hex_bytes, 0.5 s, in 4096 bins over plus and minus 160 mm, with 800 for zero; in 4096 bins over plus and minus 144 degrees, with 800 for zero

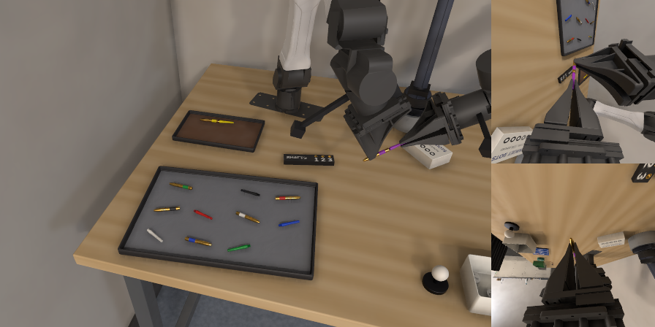R 226 483 602, 54 84 -4, -11 12 99, 5. L 290 462 609, -86 50 9, -45 -84 30, 3. Camera 1398, 0 64 77, 100 0 0

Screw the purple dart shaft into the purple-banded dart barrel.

800800800800800800FDD7FA7BC8007B880260EC98
